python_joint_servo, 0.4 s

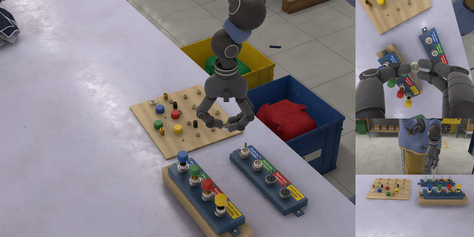R joints -20 135 10 108 -60 34 20, 655 -557 1093, -1 0 -100, -34 94 0, 12, tips 0 -19 158, 15 16 160, -15 16 160. Torso joints 625. Base. Camera 1848 -162 2124, -71 -32 -62, -38 92 -4
arm.servo_j([-0.345, 2.359, 0.166, 1.887, -1.046, 0.597, 0.346])
arm.gripper.move(0.012)
arm.move_thumb(0.000, -0.019, 0.158)
arm.move_index(0.015, 0.016, 0.160)
arm.move_middle(-0.015, 0.016, 0.160)
torso.move(0.625)
base.move(0.000, 0.000, 0.000)

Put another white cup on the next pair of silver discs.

arm.servo_j([-0.455, 2.377, 0.380, 2.007, -1.039, 0.536, 0.119])
arm.gripper.move(0.010)
arm.move_thumb(0.000, -0.017, 0.157)
arm.move_index(0.015, 0.015, 0.159)
arm.move_middle(-0.015, 0.015, 0.159)
